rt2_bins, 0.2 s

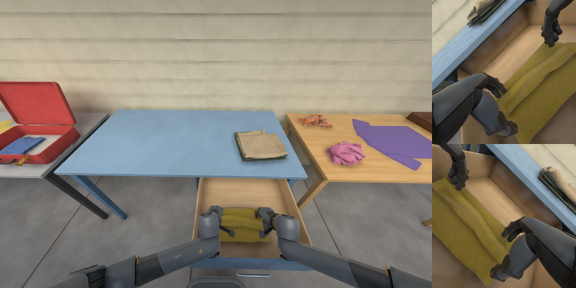R 383 -227 733, -13 -2 -99, 98 15 -14, 68, tips 17 4 124, 27 89 124, 6 89 124, -16 89 121. L 391 -8 732, -13 1 -99, -97 20 12, 68, tips 17 -5 123, 27 -89 125, 6 -89 124, -16 -89 122. Base. Head 0 43. Camera 133 0 1506, 73 0 -68, 0 -100 0

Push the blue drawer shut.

0 127 128 129 126 130 128 74 128 128 128 128 128 128 128 128 128 128 128 128 127 128 128 129 129 128 74 128 128 128 128 128 128 128 128 128 128 128 128 128 128 128 128 128
